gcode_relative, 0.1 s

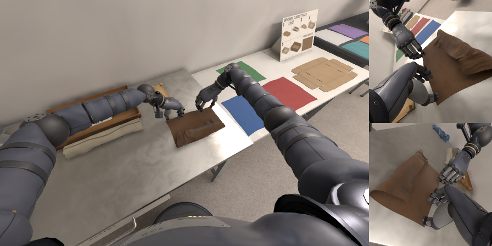R 615 -205 890, 7 2 -100, -25 97 1, 44, tips 15 17 124, 21 76 126, 4 77 125, -13 77 122, -28 79 109. L 575 -27 889, 3 1 -100, -25 97 0, 44, tips 15 -18 125, 21 -76 125, 4 -77 125, -12 -77 122, -27 -79 109. Base. Head -9 54. Camera 122 -11 1470, 58 -9 -81, -15 -99 0

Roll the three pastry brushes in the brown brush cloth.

T1 G91 G1 X0.4 Y-0.2 Z-2.8
T2 G91 G1 X1.0 Y0.0 Z-2.7
